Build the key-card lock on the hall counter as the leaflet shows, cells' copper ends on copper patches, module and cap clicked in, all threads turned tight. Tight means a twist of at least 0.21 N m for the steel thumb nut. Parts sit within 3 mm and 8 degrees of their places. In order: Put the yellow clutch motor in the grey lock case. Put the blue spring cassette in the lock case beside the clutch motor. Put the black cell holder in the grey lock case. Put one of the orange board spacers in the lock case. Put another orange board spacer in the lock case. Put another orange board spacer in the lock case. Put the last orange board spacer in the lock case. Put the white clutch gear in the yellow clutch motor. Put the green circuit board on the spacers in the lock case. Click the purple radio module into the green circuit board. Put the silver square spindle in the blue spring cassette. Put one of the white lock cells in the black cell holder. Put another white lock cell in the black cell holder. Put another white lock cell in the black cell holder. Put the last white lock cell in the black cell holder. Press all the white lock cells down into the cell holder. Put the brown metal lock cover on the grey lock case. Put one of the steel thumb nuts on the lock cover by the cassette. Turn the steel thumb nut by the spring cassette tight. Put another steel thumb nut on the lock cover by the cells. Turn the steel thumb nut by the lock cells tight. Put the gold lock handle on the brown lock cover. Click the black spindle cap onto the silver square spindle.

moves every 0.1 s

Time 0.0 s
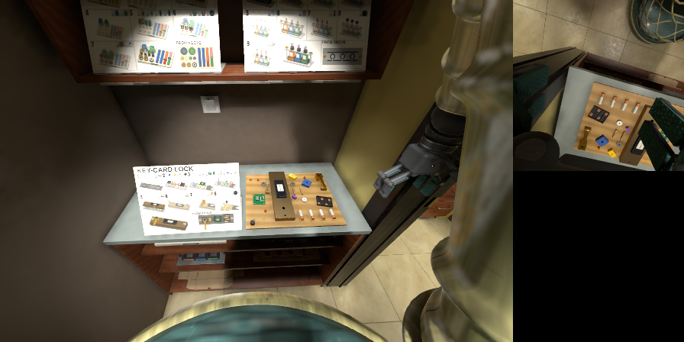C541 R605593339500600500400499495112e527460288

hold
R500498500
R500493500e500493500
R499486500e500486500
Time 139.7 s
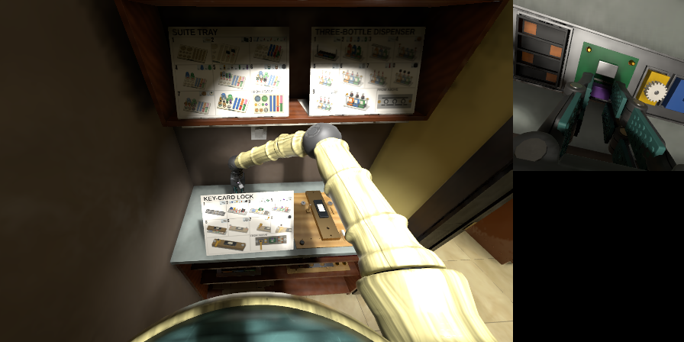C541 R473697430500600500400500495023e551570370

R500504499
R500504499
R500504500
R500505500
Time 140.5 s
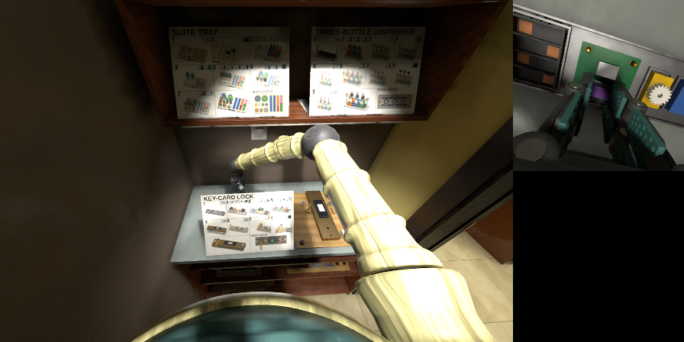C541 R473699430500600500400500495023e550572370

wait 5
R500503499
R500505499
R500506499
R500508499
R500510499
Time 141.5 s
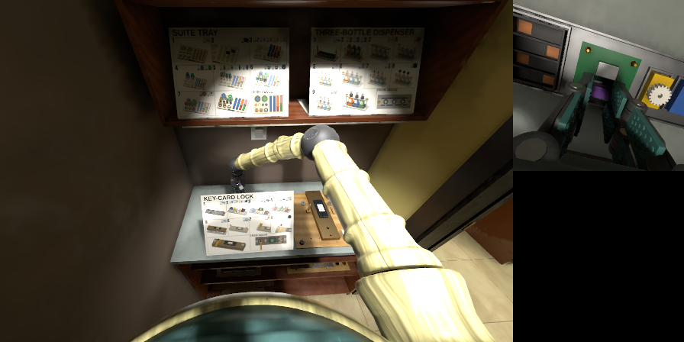C541 R473700430500600500400500495023e550572370

R500512499
R500514499
R500515499
R501517499
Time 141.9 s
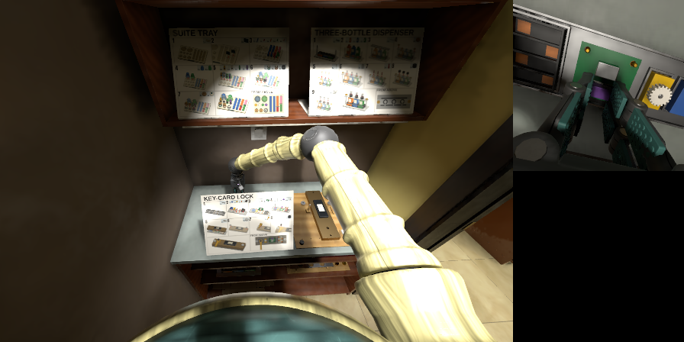C540 R473700430500600500400500495023e549573371

R501519499
R500502502
R500502500
R500502500
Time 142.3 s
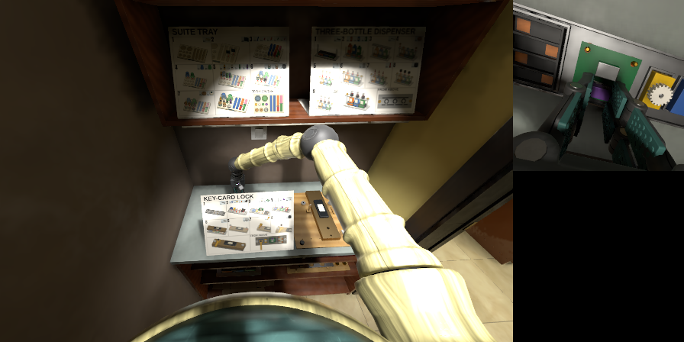C541 R473700430500600500400500495023e550572369

hold
hold
hold
hold
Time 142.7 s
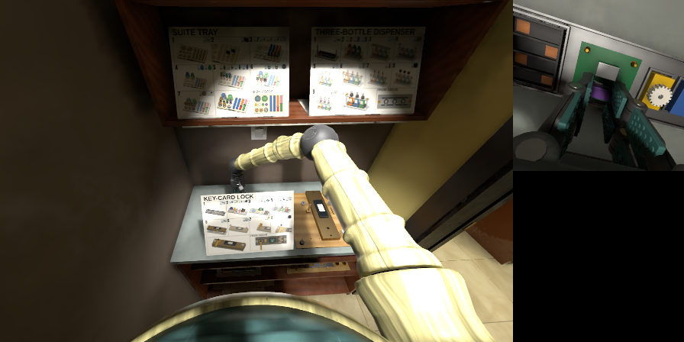C541 R473700430500600500400500494023e549572370

R501502499
R501502499500500500510
R501502499500500500506
hold
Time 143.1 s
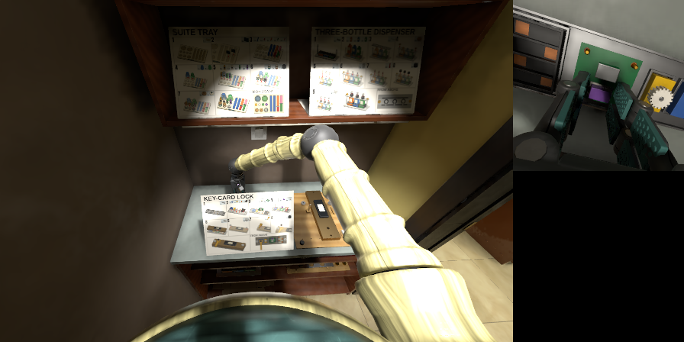C541 R473701429500600500400500494030e550572370

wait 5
R501500501
hold
hold
R502487500
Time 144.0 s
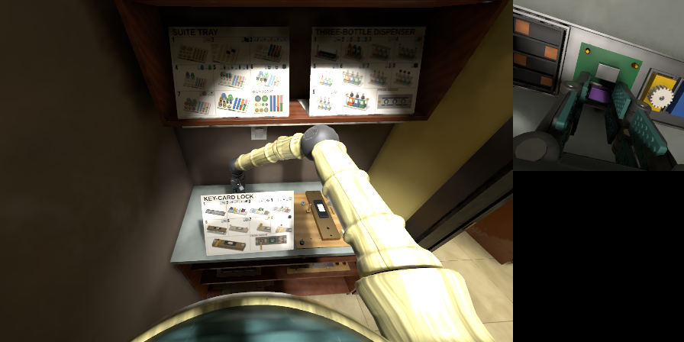C541 R473701430500600500400500494029e550572370

R505475501500500500493
R520472502e520478499
R535477502e532482499
R546485504e539484497
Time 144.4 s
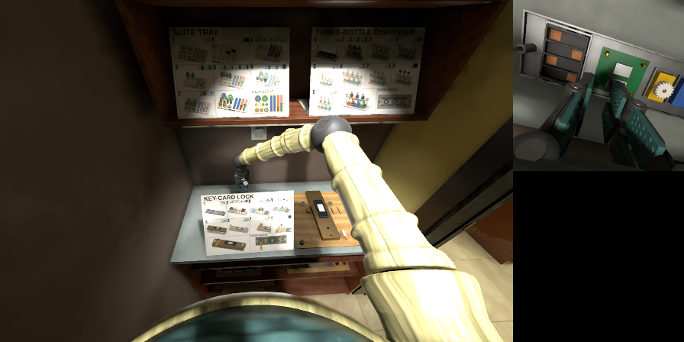C541 R482691430500600500400500495023e559563369

R550492505e540489496
R551495505e540492495
R551494505e538492494
R551495504e535494494
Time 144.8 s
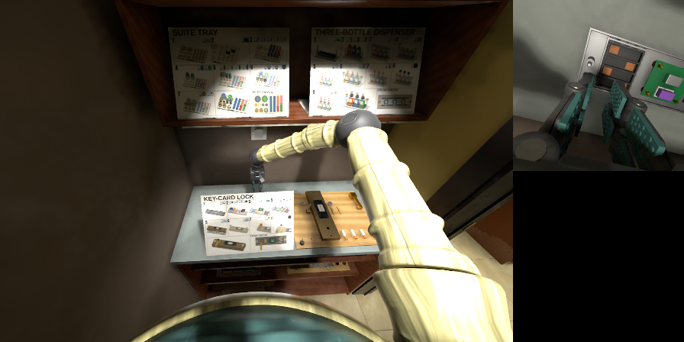C541 R504688433500600500400500494023e576559367

R551496504e536495492
R551495505e536495491
R551495505e535496490
R551495504e535497489
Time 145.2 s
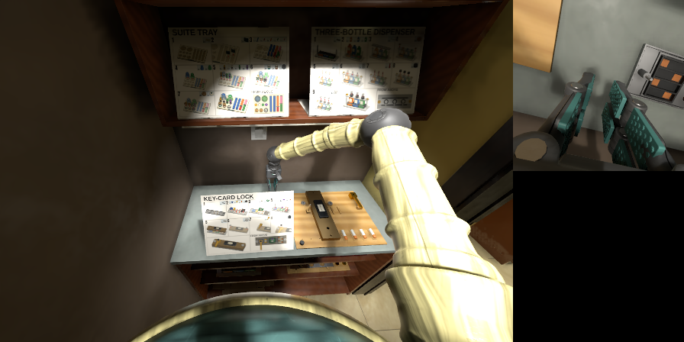C541 R526685435499600500400499494023e592556363

R551496501e535498488
R551494497e535494486
R550494491e536492484
R547494482500499499500e537489481
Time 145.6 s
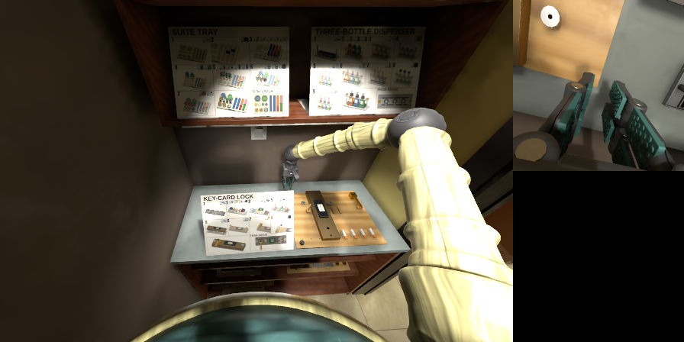C541 R548683433500600500400500494023e608554357

R543494475e537488479
R539494468
R535495463
R530495461e533485474
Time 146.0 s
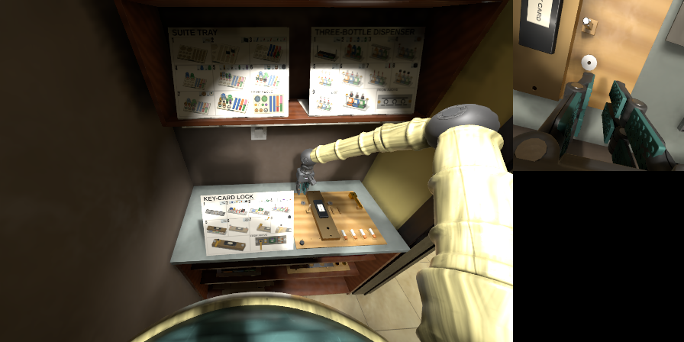C541 R564681422500600500400500493023e624548346

R526497462e531489475
R518504471e520496484
R510511483
R503510494
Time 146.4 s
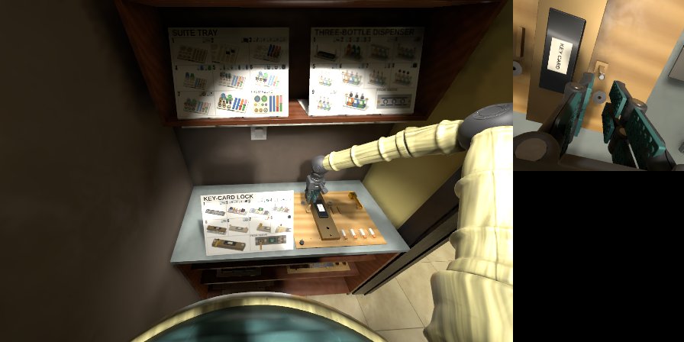C541 R575683408500600500400500494023e633545340

hold
hold
hold
hold
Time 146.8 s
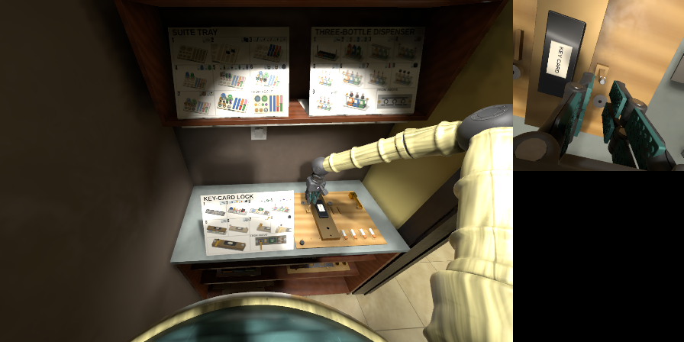C541 R575684408500600500400500494023e633546340

hold
hold
R498500500
hold
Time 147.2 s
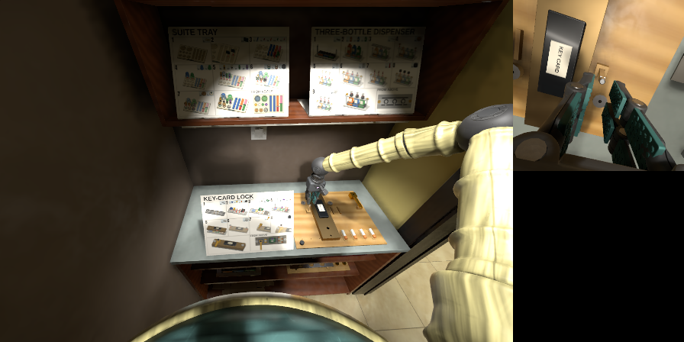C541 R575684408500600500400500494023e633546340

hold
hold
R500507500500502500500
R500516500500504500500
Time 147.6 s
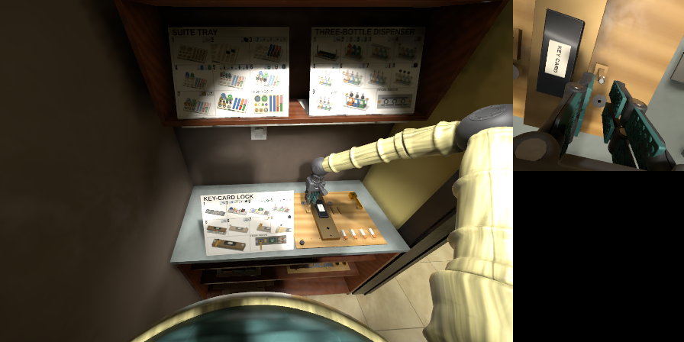C541 R575685408500600500400500495023e632546340

R500520500
R499518500e498512505
R499511500
hold
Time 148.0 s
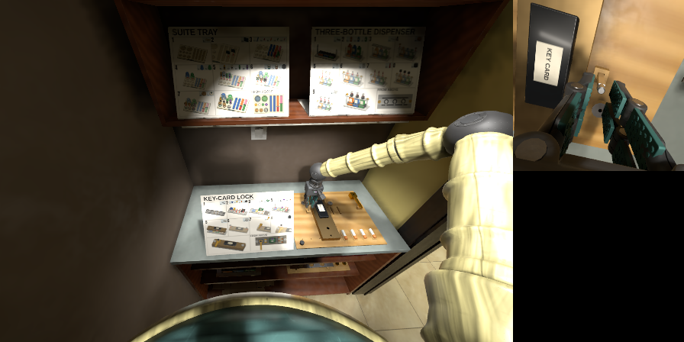C541 R574692408500600500400500497023e631551342

hold
hold
hold
hold
R500500499
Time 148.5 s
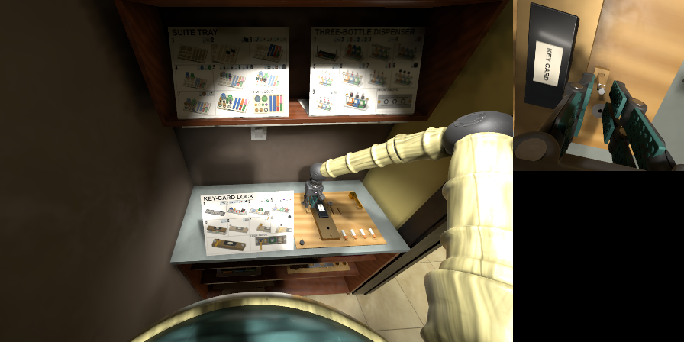C541 R575692408500600500400500497023e631551343

R500499499
R500499499
hold
hold
hold
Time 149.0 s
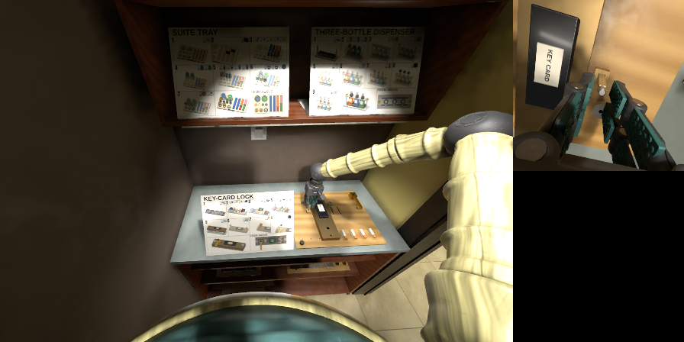C541 R575692408500600500400500497023e631550342

R500500500500500500478
hold
hold
hold
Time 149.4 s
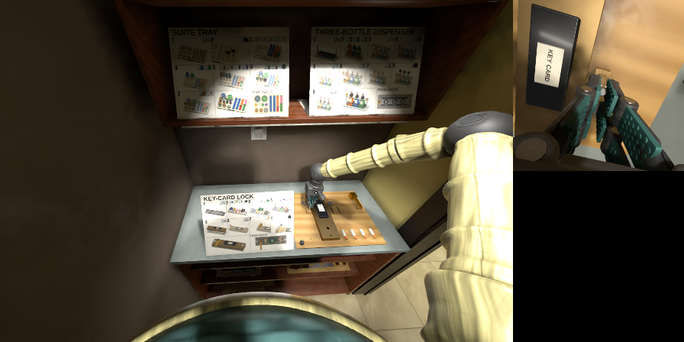C541 R575692408500600500400500497008e631551342

R499499500
hold
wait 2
R499486500
R497473502
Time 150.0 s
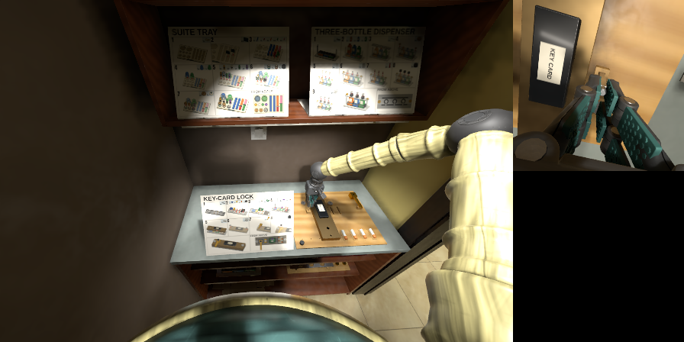C541 R575689408500600500400500497008e631549341

R486470513e494488501
R473476526e482497512
R465488536e471504521
R462497539e464510526
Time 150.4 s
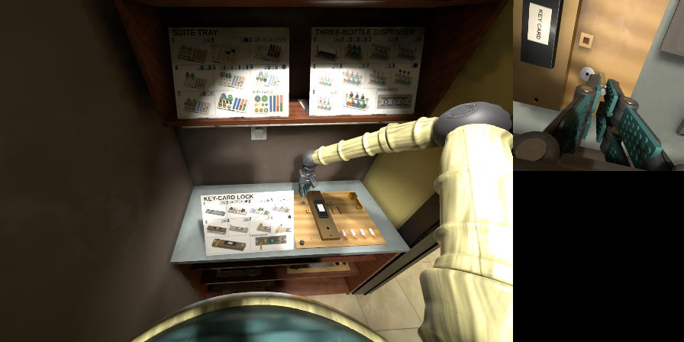C541 R563681420500600499400500497008e624547346

R461500539e462513526
R460500538e461514524
R457500534501499500500e460513522
R453500529e460513520
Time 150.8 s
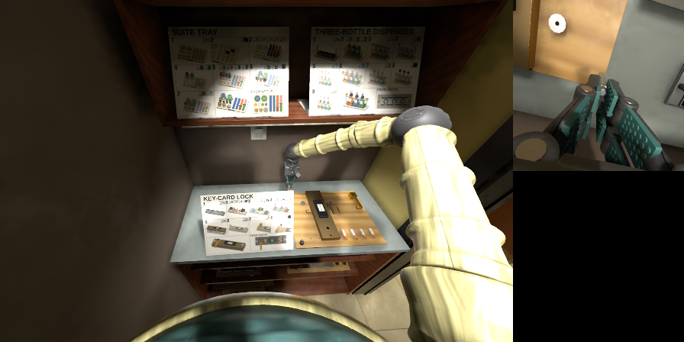C541 R545681435500600499400500496008e607553357

R449500521
R447500513
R445499505e462504512
R446499498e465503510
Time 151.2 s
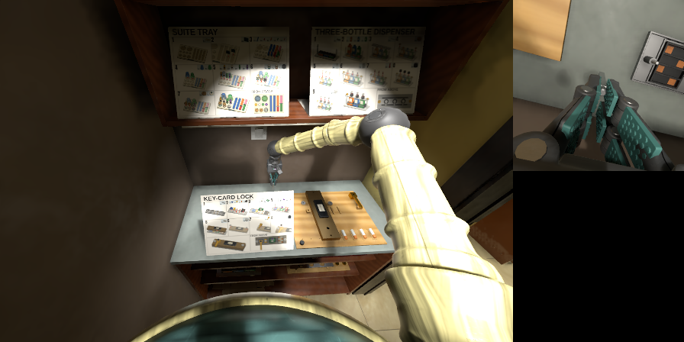C541 R522681440501600499400501496008e589556364

R446500493e466501508
R446500490e466501507
R446500489e465501506
R446500490500499501500e464501505
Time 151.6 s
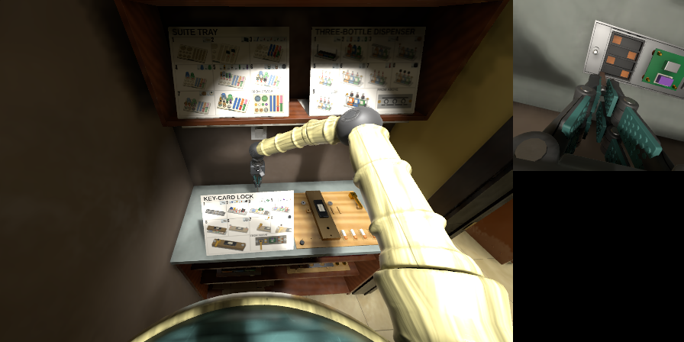C541 R498681436501600500400501496008e573557367

R445499490e463504505
R446500489e462505504
R446500489e461504502
R446500490e461506501
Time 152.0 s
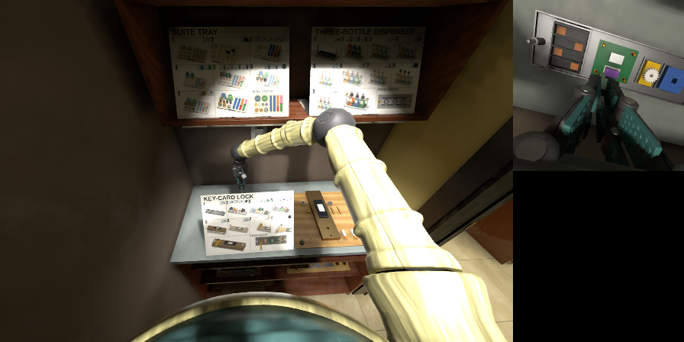C541 R475681431500600499400500495008e556558368

R446500489e460507500
R446500489e459508499
R447501490501499500500e459511498
R451503491
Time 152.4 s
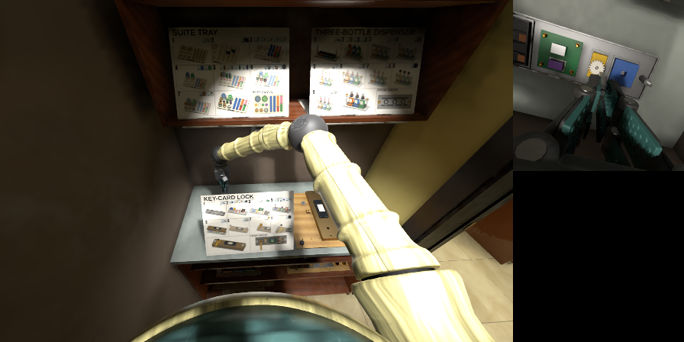C541 R451682427501600500400501495008e538563368

R466511493
R482516496
R494512499
hold
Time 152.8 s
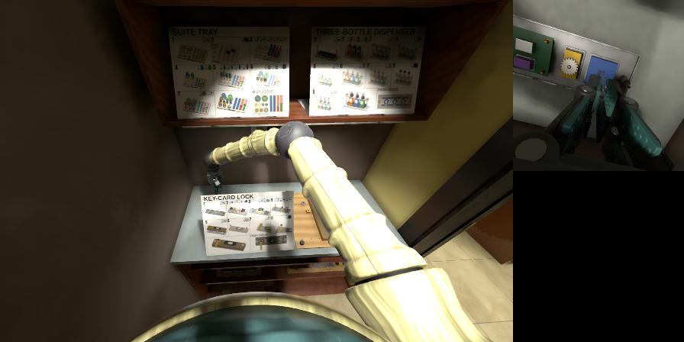C541 R444687425500600500400500495008e529568367

hold
hold
R500500500
R501502500
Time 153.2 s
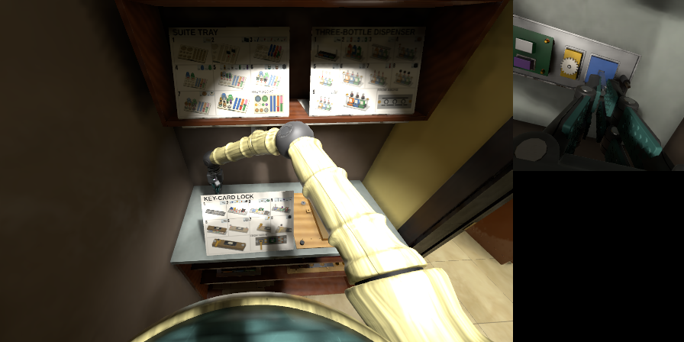C541 R444687425500600500400500495008e529568367

R501503500
R500504499501499500500
R499505499
R500505500
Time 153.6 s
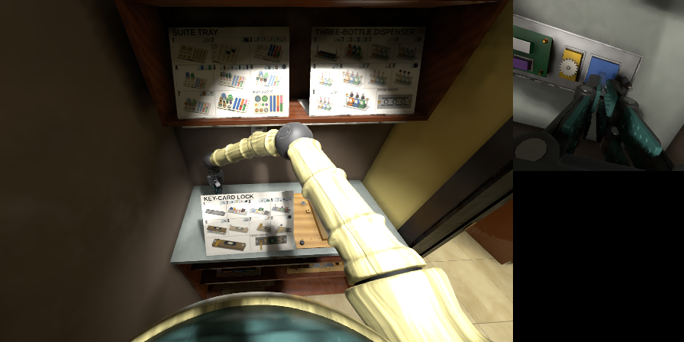C541 R444689425500600501400500494008e529568367

R500505500
R500505500
R500504500
R500503500
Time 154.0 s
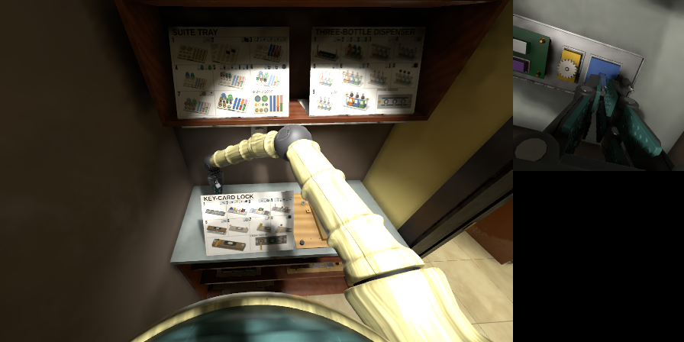C541 R444691425500600501400500494008e528570367

R500503500
R500503500
R500503500
Re502505501
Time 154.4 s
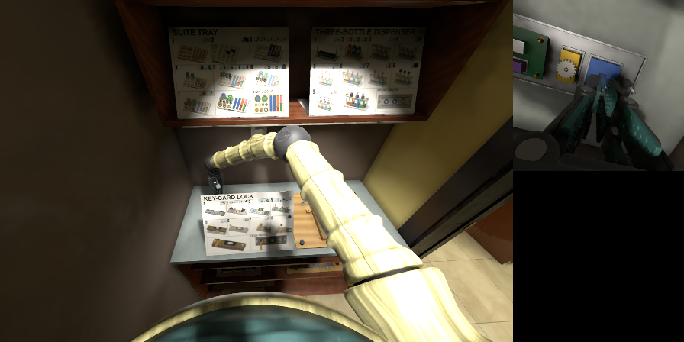C541 R444692425500600501400500494008e528571367

hold
hold
hold
R500500499500500499510
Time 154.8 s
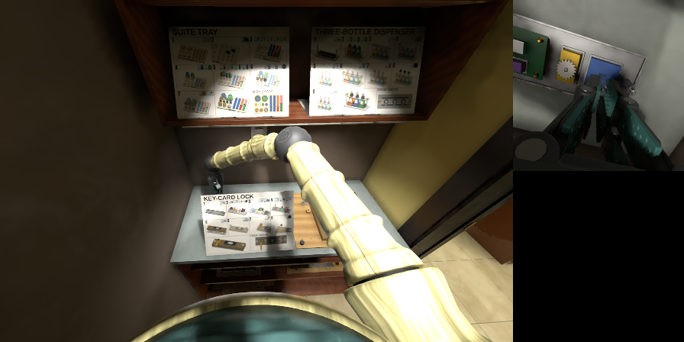C541 R444692425500600501400500494008e529572367

R500500499500500499505
hold
hold
hold
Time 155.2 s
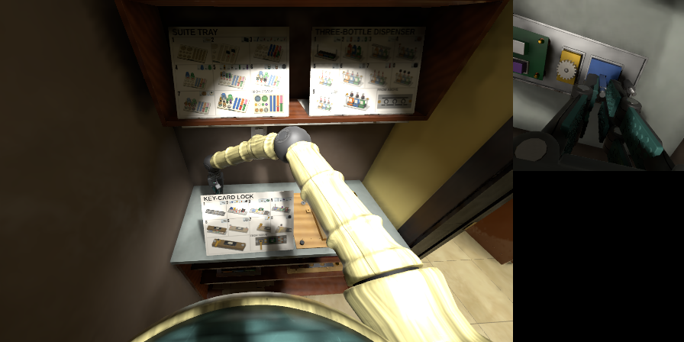C541 R444692425501600501400501494013e528572367

R500500500
hold
hold
hold
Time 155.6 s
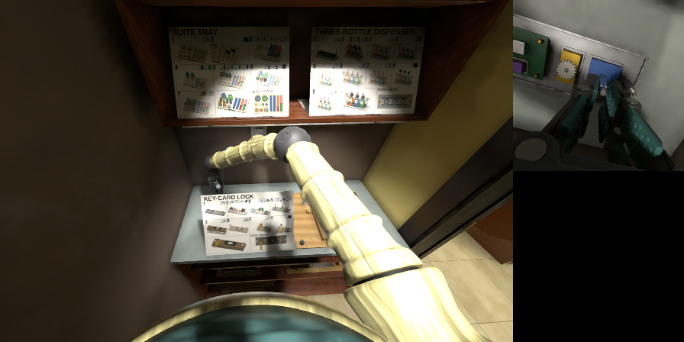C541 R444693425501600501400501494013e528572367

R500497500
R500486500
R503474500500500500516
R517470501
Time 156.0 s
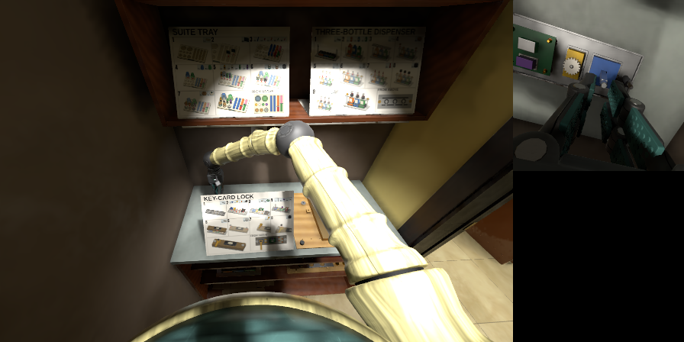C541 R445685425501600501400501494028e530567367

R533474503e533476503
R545486505e541484504
R552498505
R554503505499500500500
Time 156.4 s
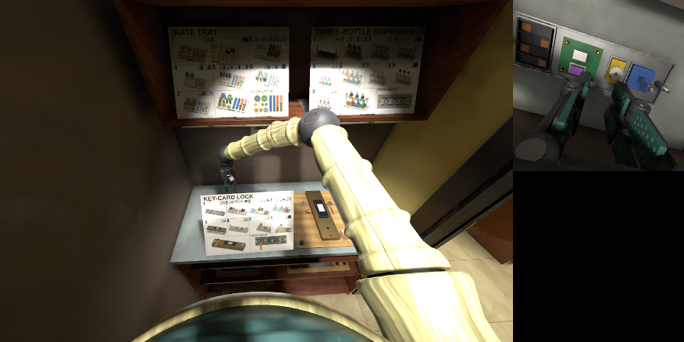C541 R465681427501600501400501494029e545558368

R553503505e542495501
R554502505e543497500
R555503505
R555503506
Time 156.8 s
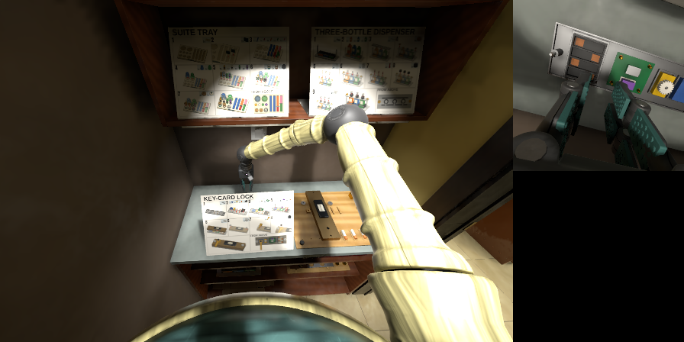C541 R489682430501600501400501494029e563556368

R554502506e540497495
R553502505e541499494
R554503505e539499493
R554503505e537499492
